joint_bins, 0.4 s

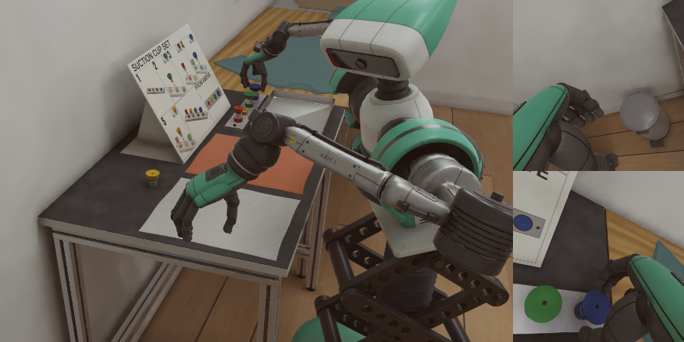R joints 74 123 -77 93 92 -44 22, 312 -721 60, -4 3 -100, 71 -70 -5, 53, tips 14 12 124, 24 80 125, 6 81 125, -10 41 61, -21 39 56. L joints 3 105 32 127 88 -70 47, 479 276 192, 0 -1 -100, -100 1 0, 52, tips 15 -14 124, 21 -80 126, 4 -81 125, -12 -81 122, -27 -83 109. Torso joints 151. Base. Camera 489 1087 772, -9 -86 -50, -100 8 4

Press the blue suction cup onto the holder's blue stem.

129 134 131 134 126 129 131 142 128 128 128 127 128 128 128 128 128 128 128 130 128 128 130 128 127 128 128 128 128 128 139 128 128 128 128 128 128 128 128 128 128 128 128 128 128 128 128 128 128 128
